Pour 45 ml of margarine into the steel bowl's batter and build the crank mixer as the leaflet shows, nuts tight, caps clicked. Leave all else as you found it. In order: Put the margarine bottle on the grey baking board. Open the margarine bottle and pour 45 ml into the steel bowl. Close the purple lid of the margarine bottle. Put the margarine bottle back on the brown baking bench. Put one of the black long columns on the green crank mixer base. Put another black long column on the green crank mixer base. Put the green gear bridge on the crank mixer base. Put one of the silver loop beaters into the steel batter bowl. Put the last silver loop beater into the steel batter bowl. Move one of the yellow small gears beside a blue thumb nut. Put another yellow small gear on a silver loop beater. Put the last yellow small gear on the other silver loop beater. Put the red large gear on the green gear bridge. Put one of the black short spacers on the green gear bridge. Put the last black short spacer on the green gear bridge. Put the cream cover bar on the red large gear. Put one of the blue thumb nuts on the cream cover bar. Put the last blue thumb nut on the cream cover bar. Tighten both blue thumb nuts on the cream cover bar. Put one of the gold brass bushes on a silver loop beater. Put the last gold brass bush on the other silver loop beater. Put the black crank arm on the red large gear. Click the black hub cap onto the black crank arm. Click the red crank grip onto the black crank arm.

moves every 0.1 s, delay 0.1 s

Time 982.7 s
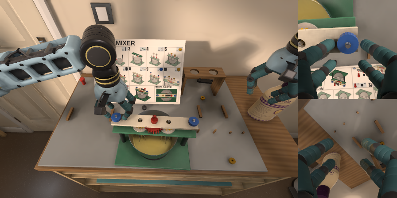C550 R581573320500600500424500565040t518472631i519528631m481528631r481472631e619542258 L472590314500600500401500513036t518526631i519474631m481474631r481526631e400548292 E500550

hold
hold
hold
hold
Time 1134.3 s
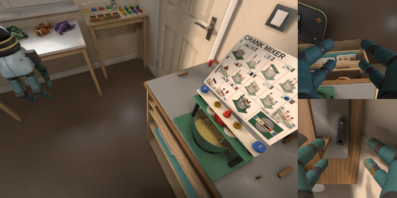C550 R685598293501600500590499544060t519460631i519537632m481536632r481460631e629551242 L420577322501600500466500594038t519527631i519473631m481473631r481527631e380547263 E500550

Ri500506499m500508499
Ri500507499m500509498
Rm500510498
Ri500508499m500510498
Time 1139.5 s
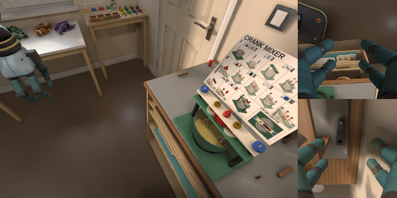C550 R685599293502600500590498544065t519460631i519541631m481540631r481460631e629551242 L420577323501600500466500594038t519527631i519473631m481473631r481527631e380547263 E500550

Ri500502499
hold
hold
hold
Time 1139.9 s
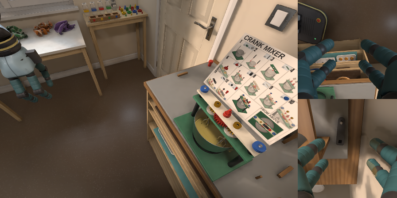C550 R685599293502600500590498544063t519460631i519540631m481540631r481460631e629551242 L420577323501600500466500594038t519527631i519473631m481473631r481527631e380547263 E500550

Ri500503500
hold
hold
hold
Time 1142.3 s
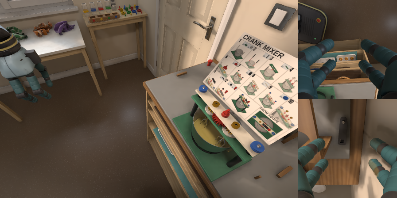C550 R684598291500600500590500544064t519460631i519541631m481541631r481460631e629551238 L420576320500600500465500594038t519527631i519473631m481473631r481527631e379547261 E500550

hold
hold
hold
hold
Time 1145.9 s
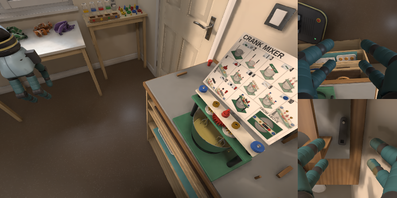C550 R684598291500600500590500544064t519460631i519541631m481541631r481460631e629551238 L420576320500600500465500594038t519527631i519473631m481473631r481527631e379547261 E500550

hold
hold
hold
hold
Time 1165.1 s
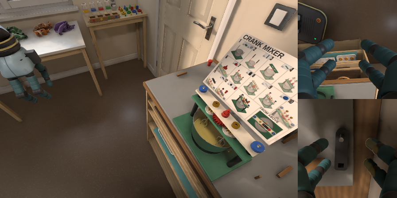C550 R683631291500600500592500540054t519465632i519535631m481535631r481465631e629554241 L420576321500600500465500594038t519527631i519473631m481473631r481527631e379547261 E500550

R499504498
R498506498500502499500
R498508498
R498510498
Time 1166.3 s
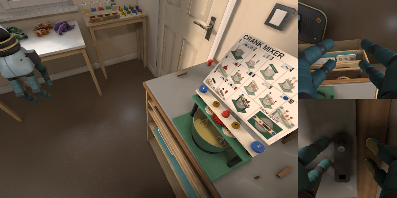C550 R683638291500600500593500537054t519465631i519535631m481535631r481465631e629556244 L420576320500600500465500594038t519527631i519473631m481473631r481527631e380547261 E500550

hold
hold
hold
hold
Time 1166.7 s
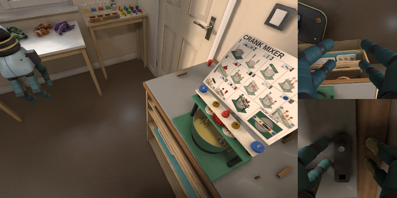C550 R683638291500600500593500537054t519465631i519535631m481535631r481465631e629556244 L420576320500600500465500594038t519527631i519473631m481473631r481527631e379547261 E500550

Rt500498500
hold
hold
hold
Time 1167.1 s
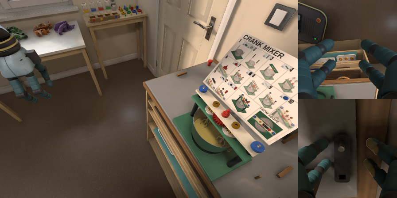C550 R683638291500600500593500537055t519465631i519535631m481535631r481465631e629556244 L420576320500600500465500594038t519527631i519473631m481473631r481527631e379547261 E500550

hold
hold
hold
hold
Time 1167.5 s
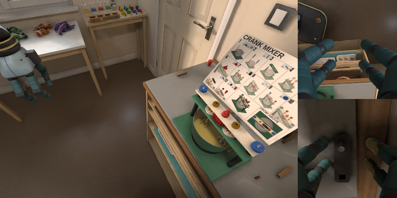C550 R683638291500600500593500537055t519464631i519535631m481535631r481465631e628556244 L420576320500600500465500594038t519527631i519473631m481473631r481527631e379547261 E500550

hold
hold
hold
hold
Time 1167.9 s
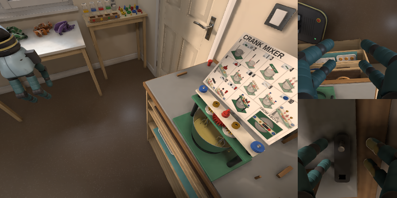C550 R683638291500600500593500537055t519464631i519535631m481535631r481465631e628556244 L420576320500600500465500594038t519527631i519473631m481473631r481527631e379547261 E500550

hold
Rr500499500
hold
hold
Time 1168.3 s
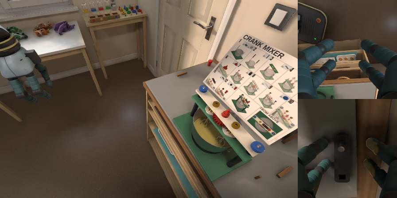C550 R683638291500600500593500537055t519464631i519535631m481535631r481465631e628556244 L420576320500600500465500594038t519527631i519473631m481473631r481527631e379547261 E500550

hold
hold
hold
hold
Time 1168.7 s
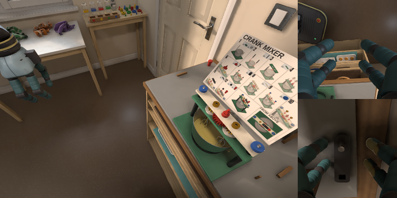C550 R683638291500600500593500537055t519464631i519535631m481535631r481464631e628556244 L420576320500600500465500594038t519527631i519473631m481473631r481527631e379547261 E500550

hold
hold
hold
hold
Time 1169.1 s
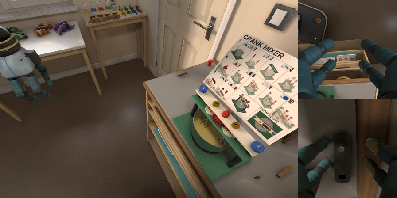C550 R683638291500600500593500537055t519464631i519535631m481535631r481464631e628556244 L420576320500600500465500594038t519527631i519473631m481473631r481527631e379547261 E500550

hold
hold
hold
hold
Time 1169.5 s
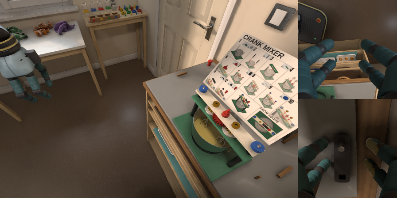C550 R683638291500600500593500537055t519464631i519535631m481535631r481464631e628556244 L420576320500600500465500594038t519527631i519473631m481473631r481527631e379547261 E500550

hold
hold
hold
Rt500500499
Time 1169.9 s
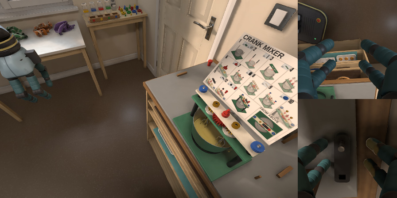C550 R683638291500600500593500537055t519464631i519535631m481535631r481464631e628556244 L420576320500600500465500594038t519527631i519473631m481473631r481527631e379547261 E500550

hold
hold
R500500499t500500501
Rt500500501
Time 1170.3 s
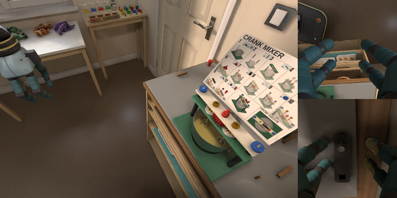C550 R683639291500600500593500537055t519464630i519535631m481535631r481465631e628556244 L420576320500600500465500594038t519527631i519473631m481473631r481527631e379547261 E500550

hold
hold
hold
hold
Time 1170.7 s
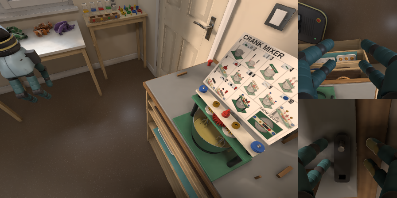C550 R683639291500600500593500537055t519464631i519535631m481535631r481464631e629556244 L420576320500600500465500594038t519527631i519473631m481473631r481527631e380547261 E500550

Rr500501500
hold
hold
hold
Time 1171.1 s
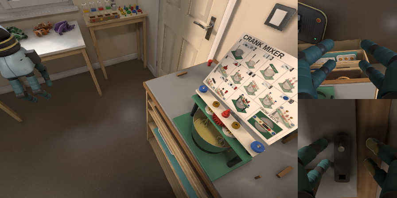C550 R683639291500600500593500537055t519464631i519535631m481535631r481464631e629556244 L420576320500600500465500594038t519527631i519473631m481473631r481527631e380547261 E500550

hold
hold
hold
hold
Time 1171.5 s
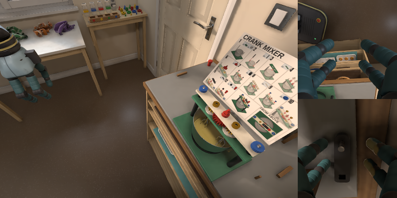C550 R683639291500600500593500537055t519464631i519535631m481535631r481464631e629556244 L420576321500600500465500594038t519527631i519473631m481473631r481527631e380547261 E500550

Rt500501500
hold
hold
hold
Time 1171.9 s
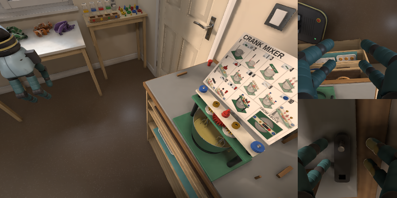C550 R683639291500600500593500537055t519464631i519535631m481535631r481464631e629556244 L420576320500600500465500594038t519527631i519473631m481473631r481527631e380547261 E500550

hold
hold
hold
hold
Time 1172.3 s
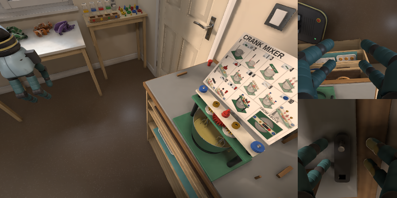C550 R683639291500600500593500537055t519464631i519535631m481535631r481464631e629556244 L420576321500600500465500594038t519527631i519473631m481473631r481527631e380547261 E500550

hold
hold
hold
Rr500501501
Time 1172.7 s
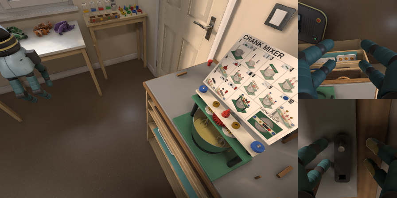C550 R683639291500600500593500537055t519464631i519535631m481535631r481464631e629556244 L420576321500600500465500594038t519527631i519473631m481473631r481527631e380547261 E500550

hold
hold
hold
Rt500499500
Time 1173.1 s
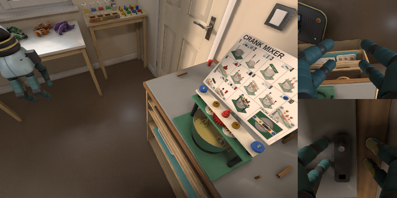C550 R683638291500600500593500537054t519465631i519535631m481535631r481465632e629556244 L420576321500600500465500594038t519527631i519473631m481473631r481527631e380547261 E500550

hold
hold
Rr500500499
hold
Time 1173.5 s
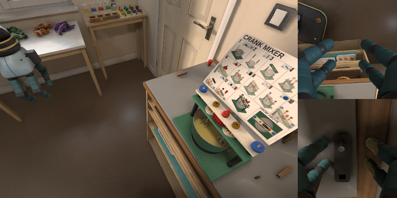C550 R683638291500600500593500537055t519464631i519535631m481535631r481464631e629556244 L420576321500600500465500594038t519527631i519473631m481473631r481527631e380547261 E500550

Rt500507500i500493500m500493500r500508500
Rt500512500i500488500m500488500r500512500
Rt500512500i500488500m500488500r500512500
Rt500512500i500487500m500487500r500512500
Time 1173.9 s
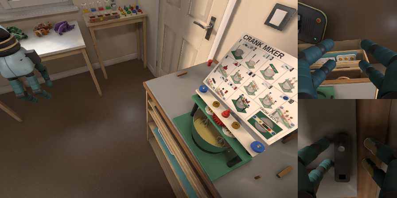C550 R683638291500600500593500537037t519474631i519526631m481526632r481473631e629556244 L420576320500600500465500594038t519527631i519473631m481473631r481527631e380547261 E500550

Rt500512500i500488500m500488500r500512500
Rt500505500i500494500m500494500r500511500
Rt500505500i500495500m500495500r500506500
Rt500505499i500492498m500493498r500506498
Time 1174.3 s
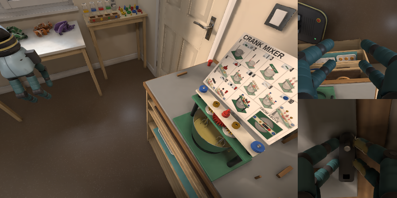C550 R683638291500600500593500537021t519482631i519518632m481518632r481481632e629556244 L420576321500600500465500594038t519527631i519473631m481473631r481527631e380547261 E500550

Rt500512495i500481492m500482492r500517493
Rt500518492i500472486m500473486r500527487
R500499499t500519491i500470484m500471484r500529485
R501492500r500528486
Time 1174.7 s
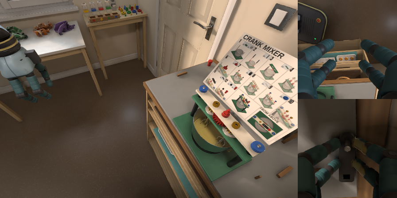C550 R683638291500600500593500537017t519484631i519517631m481516631r481482631e629556244 L420576321500600500465500594038t519527631i519473631m481473631r481527631e380547261 E500550

R502483501500500500500m500472485
R502475501
R502473502
R501481500
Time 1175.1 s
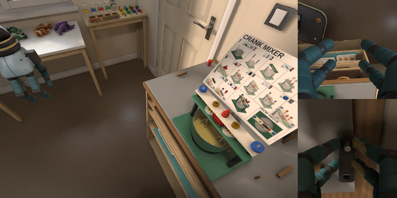C550 R684631292500600500593500537017t519484630i519517631m481516631r481483631e629553243 L421575323500600500466500594038t519527631i519473631m481473631r481527631e380545263 E500550

hold
hold
hold
hold
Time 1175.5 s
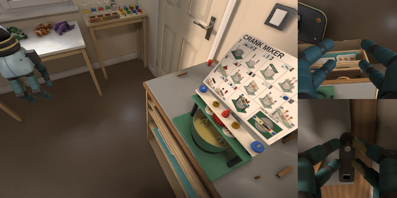C550 R684629291500600500593500537017t519484630i519517631m481516631r481483631e629554242 L420576321500600500465500594038t519527631i519473631m481473631r481527631e379547261 E500550

hold
hold
hold
hold
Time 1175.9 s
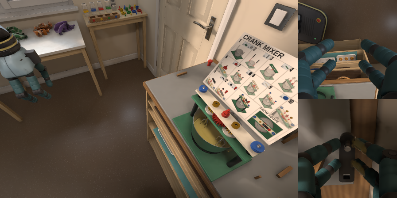C550 R684629291500600500593500537017t519484630i519517631m481516631r481483631e629554242 L420576320500600500465500594038t519527631i519473631m481473631r481527631e379547261 E500550

hold
hold
hold
hold
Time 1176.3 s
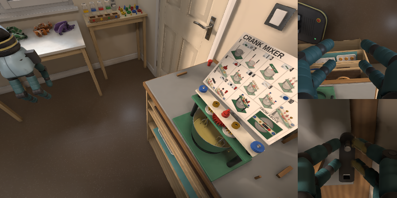C550 R684629291500600500593500537017t519484630i519517631m481516631r481483631e629554242 L420576320500600500465500594038t519527631i519473631m481473631r481527631e379547261 E500550

hold
hold
hold
hold
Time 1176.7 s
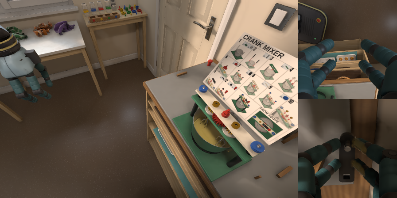C550 R684629291500600500593500537017t519484630i519517631m481516631r481483631e629554242 L420576320500600500465500594038t519527631i519473631m481473631r481527631e379547261 E500550

hold
hold
hold
hold
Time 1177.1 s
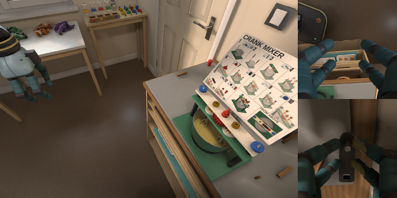C550 R684629291500600500593500537017t519484630i519517631m481516631r481483631e629554242 L420576320500600500465500594038t519527631i519473631m481473631r481527631e379547261 E500550

hold
hold
hold
hold
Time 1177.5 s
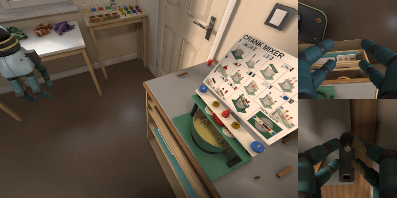C550 R684629291500600500593500537017t519484630i519517631m481516631r481483631e629554242 L420576320500600500465500594038t519527631i519473631m481473631r481527631e379547261 E500550

hold
hold
hold
hold
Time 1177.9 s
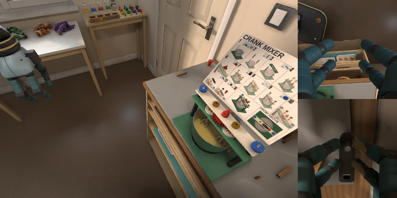C550 R684629291500600500593500537017t519484630i519517631m481516631r481483631e629554242 L420576320500600500465500594038t519527631i519473631m481473631r481527631e379547261 E500550

hold
hold
hold
hold
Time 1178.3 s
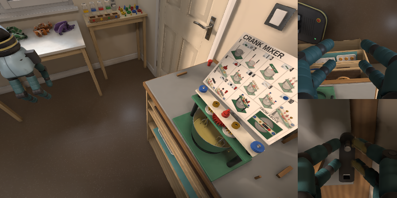C550 R684629291500600500593500537017t519484630i519517631m481516631r481483631e629554242 L420576320500600500465500594038t519527631i519473631m481473631r481527631e379547261 E500550

hold
hold
hold
hold
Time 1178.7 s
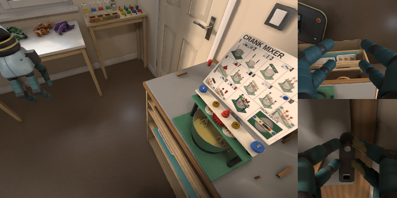C550 R684629291500600500593500537017t519484630i519517631m481516631r481483631e629554242 L420576320500600500465500594038t519527631i519473631m481473631r481527631e379547261 E500550

hold
hold
hold
hold
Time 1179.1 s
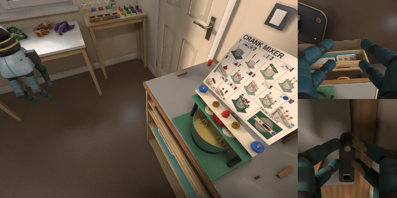C550 R684629291500600500593500537017t519484630i519517631m481516631r481483631e629554242 L420576320500600500465500594038t519527631i519473631m481473631r481527631e379547261 E500550

hold
hold
hold
hold
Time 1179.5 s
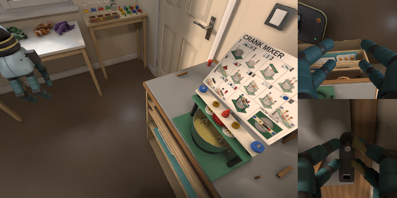C550 R684629291500600500593500537017t519484630i519517631m481516631r481483631e629554242 L420576320500600500465500594038t519527631i519473631m481473631r481527631e379547261 E500550

Rt500517493i500470484
hold
hold
hold
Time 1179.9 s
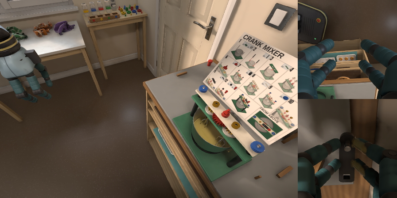C550 R684629291500600500593500537017t519484630i519516631m481516631r481483631e629554242 L420576320500600500465500594038t519527631i519473631m481473631r481527631e379547261 E500550

hold
hold
hold
hold
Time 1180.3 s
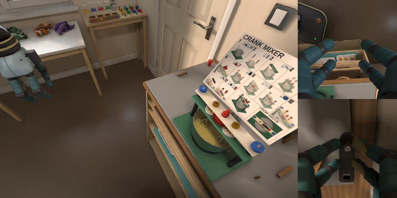C550 R684629291500600500593500537017t519484630i519516631m481516631r481483631e629554242 L420576320500600500465500594038t519527631i519473631m481473631r481527631e379547261 E500550

hold
hold
hold
hold
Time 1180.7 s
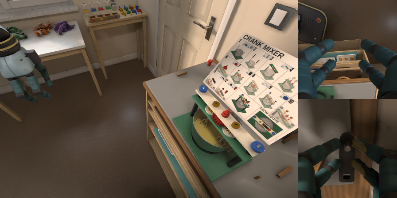C550 R684629291500600500593500537017t519484630i519516631m481516631r481483631e629554242 L420576320500600500465500594038t519527631i519473631m481473631r481527631e379547261 E500550

hold
hold
hold
hold
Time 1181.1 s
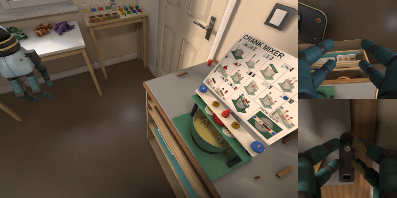C550 R684629291500600500593500537017t519484630i519516631m481516631r481483631e629554242 L420576320500600500465500594038t519527631i519473631m481473631r481527631e379547261 E500550

hold
hold
hold
hold
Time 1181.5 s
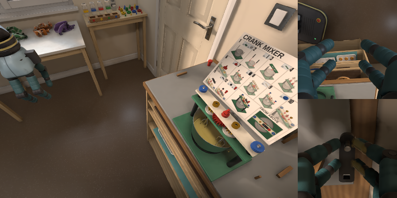C550 R684629291500600500593500537017t519484630i519516631m481516631r481483631e629554242 L420576320500600500465500594038t519527631i519473631m481473631r481527631e379547261 E500550

hold
hold
hold
hold
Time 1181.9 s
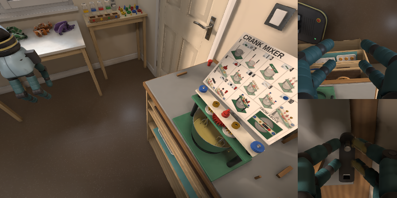C550 R684629291500600500593500537017t519484630i519516631m481516631r481483631e629554242 L420576320500600500465500594038t519527631i519473631m481473631r481527631e379547261 E500550

hold
Ri500470483
hold
hold
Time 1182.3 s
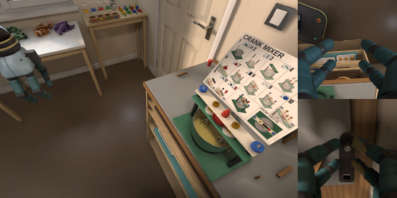C550 R684629291500600500593500537017t519484631i519516631m481516631r481483631e629554242 L420576320500600500465500594038t519527631i519473631m481473631r481527631e379547261 E500550

hold
hold
hold
hold
